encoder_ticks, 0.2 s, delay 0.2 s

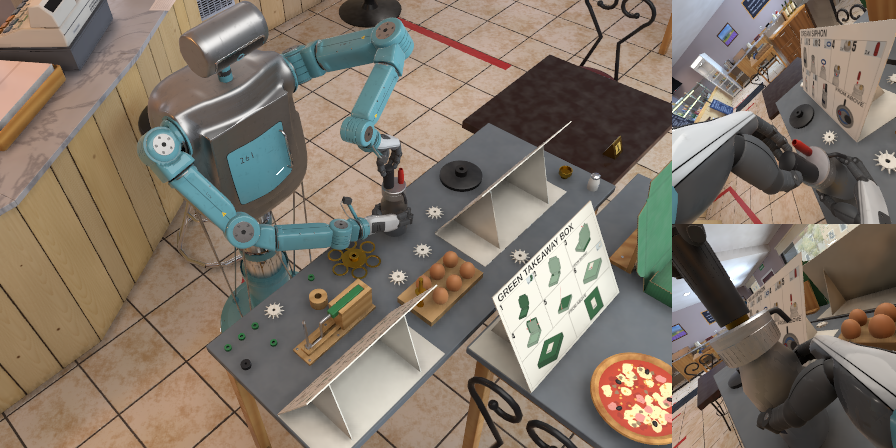R joints 43 -7 -74 54 119 -16 -9, 400 257 86, -40 85 -35, 90 43 1, 72, tips 15 3 124, 21 89 125, 4 91 125. L joints 121 31 -121 115 99 -103 169, 395 240 261, 0 0 -100, 8 -100 0, 28, tips 15 -25 125, 21 -68 126, 4 -67 125. Torso joints 402. Base. Camera 1312 -735 1486, -52 43 -73, 70 71 -7
2541,1970,1204,2657,3401,1865,1950,72,15,3,124,21,89,125,4,91,125,3420,2401,667,3353,3169,879,3977,28,15,-25,125,21,-68,126,4,-67,125,402,0,0,2048

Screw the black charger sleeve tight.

2541,1970,1205,2656,3402,1864,1950,57,16,36,121,20,66,124,4,79,124,3426,2409,667,3379,3139,885,3941,12,15,-31,123,21,-63,125,4,-64,125,402,0,0,2048
